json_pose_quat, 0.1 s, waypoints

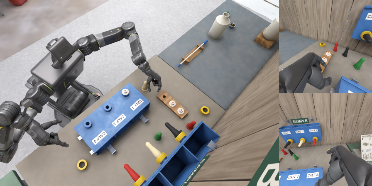R 439 -322 354, 38 52 -77, 81 -59 0, 72, tips 15 -12 123, 15 106 124, 6 44 75, -10 40 67, -21 39 60. L 654 186 141, 31 -57 -76, -88 -48 0, 22, tips 15 -21 124, 15 -72 125, 6 -44 73, -10 -40 66, -22 -40 58. Base. Camera 798 -343 1150, -19 41 -89, 87 49 4
{"right": {"position": [0.439, -0.322, 0.354], "rotation": [0.154, -0.838, -0.424, -0.306], "gripper": 0.072, "thumb": [0.015, -0.012, 0.123], "index": [0.015, 0.106, 0.124], "middle": [0.006, 0.044, 0.075], "ring": [-0.010, 0.040, 0.067], "little": [-0.021, 0.039, 0.060]}, "left": {"position": [0.654, 0.186, 0.141], "rotation": [0.178, 0.807, -0.477, 0.299], "gripper": 0.022, "thumb": [0.015, -0.021, 0.124], "index": [0.015, -0.072, 0.125], "middle": [0.006, -0.044, 0.073], "ring": [-0.010, -0.040, 0.066], "little": [-0.022, -0.040, 0.058]}, "base": [0.000, 0.000, 0.000]}

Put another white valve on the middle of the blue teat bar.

{"right": {"position": [0.439, -0.323, 0.354], "rotation": [0.156, -0.838, -0.423, -0.308], "index": [0.015, 0.105, 0.124], "middle": [0.006, 0.043, 0.074], "ring": [-0.010, 0.040, 0.066]}, "left": {"position": [0.721, 0.227, 0.108], "rotation": [0.159, 0.833, -0.428, 0.312], "gripper": 0.021, "little": [-0.021, -0.039, 0.060]}}
